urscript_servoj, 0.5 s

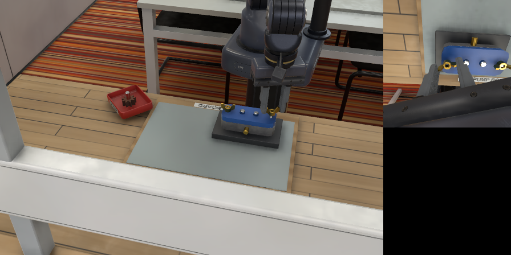R joints -17 34 88 0 58 -11, 488 134 938, 1 0 -100, 47 -88 0, 33. Torso joints 489. Camera 1337 273 1544, -73 -29 -62, -37 93 0
servoj([-0.3035, 0.5856, 1.5395, -0.0009, 1.0099, -0.1848])
rq_move(180)
set_torso([0.489])

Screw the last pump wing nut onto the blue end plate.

servoj([-0.3029, 0.5926, 1.5462, -0.0014, 0.9963, -0.1195])
rq_move(210)
